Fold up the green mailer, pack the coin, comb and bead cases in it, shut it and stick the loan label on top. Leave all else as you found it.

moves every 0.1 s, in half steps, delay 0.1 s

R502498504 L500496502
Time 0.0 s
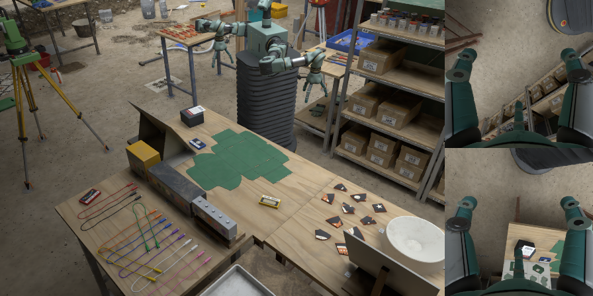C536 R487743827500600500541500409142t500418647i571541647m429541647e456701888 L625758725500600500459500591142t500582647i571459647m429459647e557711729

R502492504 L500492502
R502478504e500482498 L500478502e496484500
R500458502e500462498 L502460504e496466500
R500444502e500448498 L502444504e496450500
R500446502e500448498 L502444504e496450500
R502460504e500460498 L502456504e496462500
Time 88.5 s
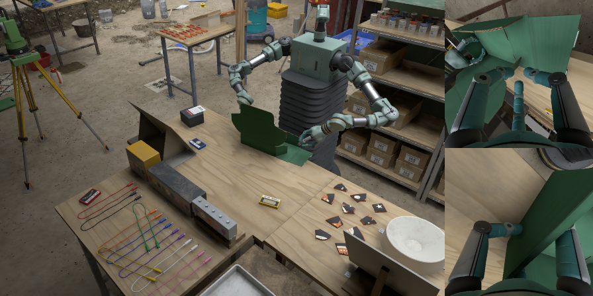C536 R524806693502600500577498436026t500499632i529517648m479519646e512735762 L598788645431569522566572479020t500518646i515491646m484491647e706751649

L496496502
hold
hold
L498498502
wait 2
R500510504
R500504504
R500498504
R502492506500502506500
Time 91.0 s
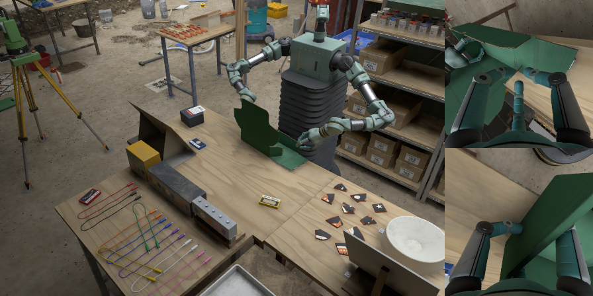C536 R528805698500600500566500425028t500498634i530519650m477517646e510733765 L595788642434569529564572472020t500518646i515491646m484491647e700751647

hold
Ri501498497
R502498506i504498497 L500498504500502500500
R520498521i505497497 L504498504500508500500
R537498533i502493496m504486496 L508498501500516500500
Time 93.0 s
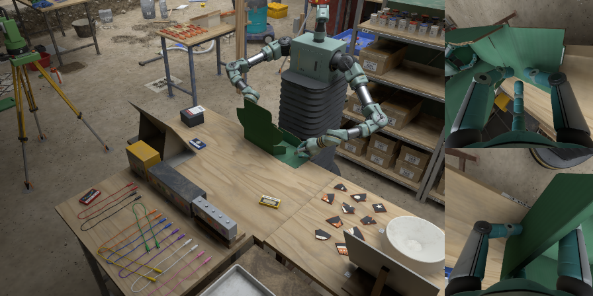C536 R533805702500600500566500425028t500499633i532519646m478517646e509733768 L594801639438569537560572465020t500518646i515491646m484491647e694758649

L506520498
R496498498500496502500 L506516502500498500500
R489498491500494502500 L506510506500494500500
R483498485500490502500i497498501 L509506511500490500500
R479498482502488500500i494496502 L509502513500488498500t500505503
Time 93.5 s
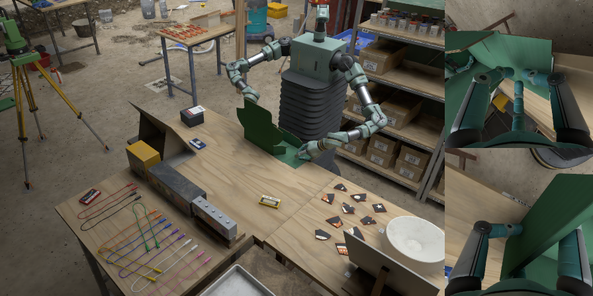C536 R532805701500600500567500426028t500499633i532519646m478517646e510733767 L595805638437569536560572466017t500514644i515491646m484491647e695759650

R478498480502488500500i492494502 L509502515500486498500t500507503
R478496480500490500500i491491500 L509502515500486498500t500508504
R483496483498492502500i490488498 L509502513500488500500t500509504
Ri490486495 Lt500510504
Lt500511504
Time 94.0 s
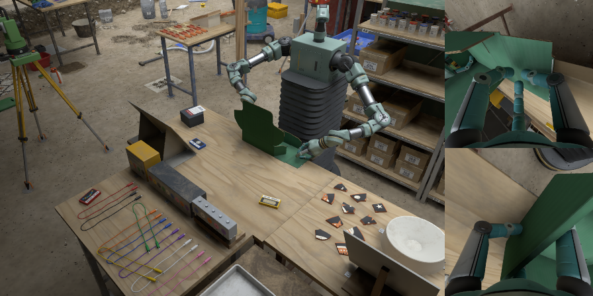C536 R528804697501600500573499432027t500499633i529519649m478518646e511733764 L596805640434569529563572471017t500513645i515491646m484491647e700759652

R498498502 Lt500512504
L502504506
Lt500513504
Rt500507495i500499499m505493497 Lt500513505
Rt500502498m501496499 Lt500514505
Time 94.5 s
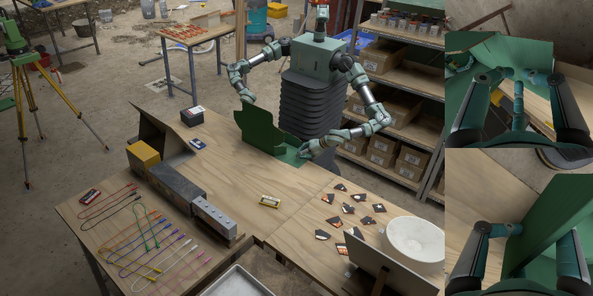C536 R528805697500600500573500432027t500499633i529519648m478518646e511733764 L596804640434569529563572472018t500515645i515491646m484491647e700759652

R500500502t500499500i501500500m499500500 Lt500514505
Rt500497501i501499500m497500500 Lt500515505
R502498502500500500500t500496501i502500500m496500500
R502494502t500496501i503501500m495501500 Lt500516505
R500492502t500476509i510503499m487503500
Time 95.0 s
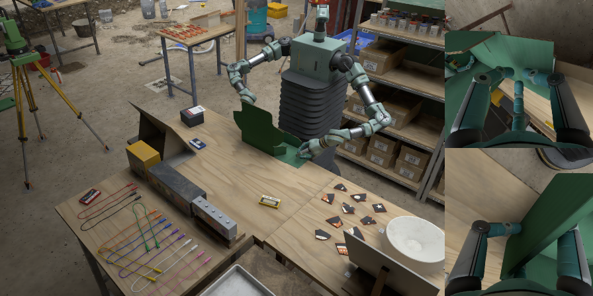C536 R528805697500600500573500432034t500495634i532521648m475520646e511733764 L596804640433569529563572472019t500516646i515491646m484491647e700759652

R500492502t500464512i516506499m478508500 Lt500517505
R500492502t500462510i516507499m479508500
R504488500t500474504i509505499m488505500 Lt500517505
R504484498t500486501i502501499m497500500 Lt500517505
R506480496i498499499 Lt500517505
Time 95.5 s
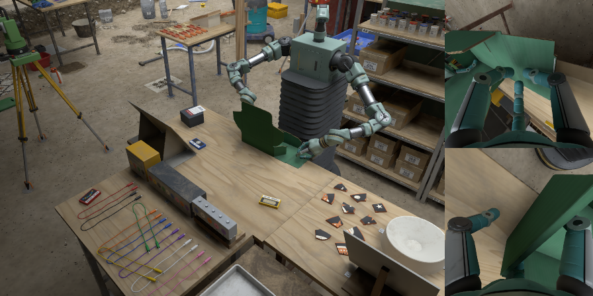C536 R528803697500600500573500432089t500452646i547528647m454527646e511732764 L596804640433569529563572472019t500516646i515491646m484491647e700759652

R506472498t500497501i498498500 Lt500518505
R506440502m501499500
R510406503t500499500
R526394494498500496500 Lt500519505
R549408482493498492500
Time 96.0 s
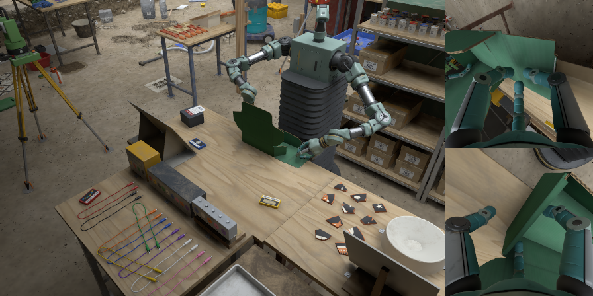C536 R530790696500600499573499432088t500448647i546526647m455526647e509723764 L596804640433569529563573472020t500517646i515491646m484491647e700759652

R577440462489496487500
R598466446485492483500
R611482435484492479500e528526450 Lt500517504
R617488433482492479500
R617488431482494477500
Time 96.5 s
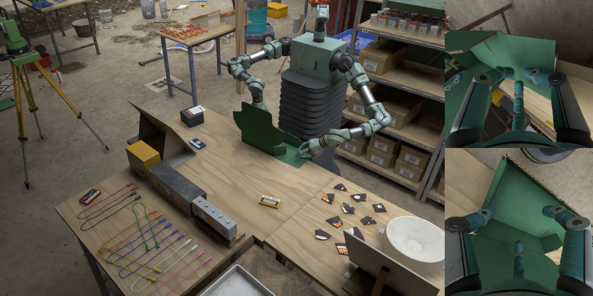C536 R549782685512599490575484436088t500448646i545526647m455526647e513722755 L596804640433569529563573472020t500517645i515491646m484491647e700759652

R617488431482492479500
R615488431482492477500 Lt500517505
R615492433482492479500
R615502433485490483500
R613514435489488489500
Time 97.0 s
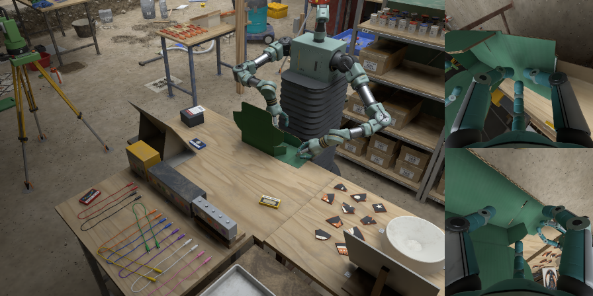C536 R574780671527594480575466443088t500448646i545526647m455526647e522729743 L596804640433569529563573472020t500517645i515491646m484491647e700759652

R598534444494488494500 Lt500517506
R575554456498488498500
R546576474
R523584484 Lt500517505
R499564486
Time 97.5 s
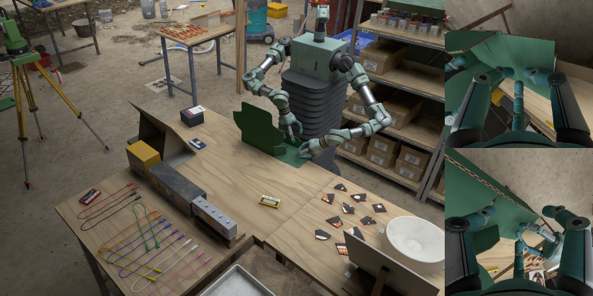C536 R589792661531593480578463450088t500448646i545526647m455526647e534738734 L596804640433569529563573472019t500517646i515491646m484491647e700759652

R484536477
R474510470
R470502468498502500500
R460498473498510500500
R452498482498518500500i499500500
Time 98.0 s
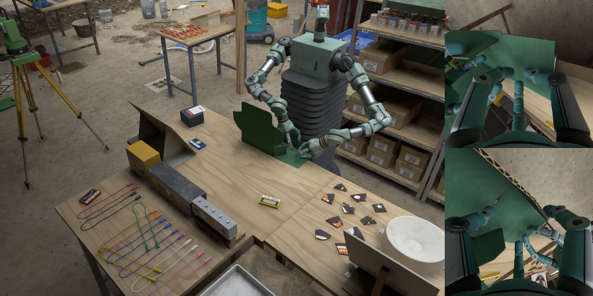C536 R584797656531593479577463449089t500448646i547526647m455526647e537741732 L596804640433569529563573472020t500517646i515491646m484491647e700759652

R452498498500522500500
R457500517500520500500i497500500 Lt500516505
R462500529500518500500i496500500
R463502537500516500500i496498500
R459506541
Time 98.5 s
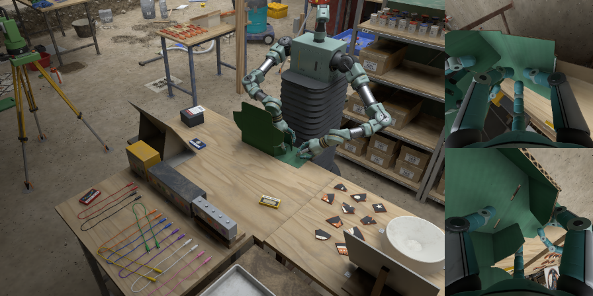C536 R575797658528593475569462439089t500448646i545529647m455526647e532741738 L596804640433569529563573472019t500517646i515491646m484491647e700759652

R457510543
R467518535i499496500e480522534
R478526524i500495500m499499500
R489532515 Lt500516504
R493534509i501494500
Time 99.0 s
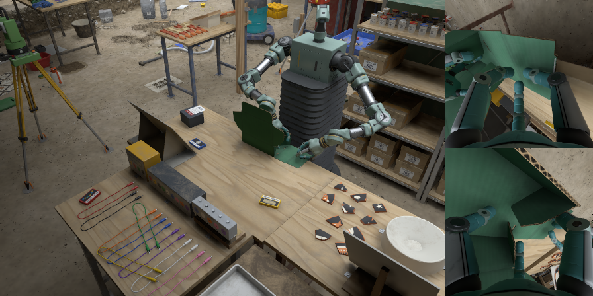C536 R569801663528593474568462437088t500448646i543528646m455527646e527744744 L596804640433569529563573472019t500517646i515491646m484491647e700759652

R495534508i502494500m499498500
R495538508
R496538506t500496501m500497500
Rt500492502i502498500
Rt500489503i502499500
